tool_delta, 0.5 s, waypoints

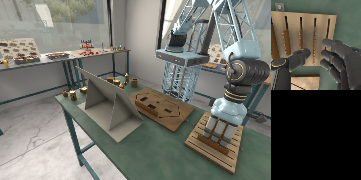R 352 399 363, -4 100 -5, -68 -7 -73, 26, tips 0 -26 176, 30 23 178, 0 23 178, -30 23 178. Base. Camera 483, 1 47 88, 100 -3 0

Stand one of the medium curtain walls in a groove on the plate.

R499498531500500501483t500510500i500491500m500492500r500492500 B500500500
